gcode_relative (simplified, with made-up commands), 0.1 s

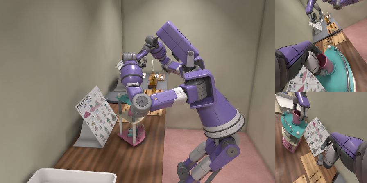R 421 -245 1171, -1 0 -100, 81 58 0, 8, tips 17 31 107, 18 63 108, 6 44 74, -10 40 66. L 441 33 1127, -1 -2 -100, -27 96 -1, 49, tips 15 -12 124, 24 -76 126, 7 -77 125, -10 -43 56. Base. Camera 202 1408 1566, 14 -94 -32, -99 -14 -1

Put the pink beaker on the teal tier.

T1 G91 G1 X0.0 Y0.0 Z0.0 A0.0 B0.0 C0.0 S7.9
T2 G91 G1 X0.1 Y0.5 Z0.3 A0.0 B0.0 C0.0 S35.1
T2 M100 (thumb) -0.5 8.0 0.9
T2 M100 (index) 0.5 -3.4 0.5
T2 M100 (middle) 0.1 -3.5 0.9
